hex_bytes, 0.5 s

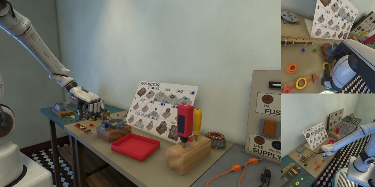R -267 291 863, 4 100 0, 100 -4 -3, 14, tips 24 41 155, 25 89 157, 9 62 94, -14 59 84, -31 58 76. Base. Camera 366, 0 17 99, 100 1 0

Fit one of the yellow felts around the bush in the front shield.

6C4D186D2800800800FFF800800800800800800800800800800800800800800800800800800
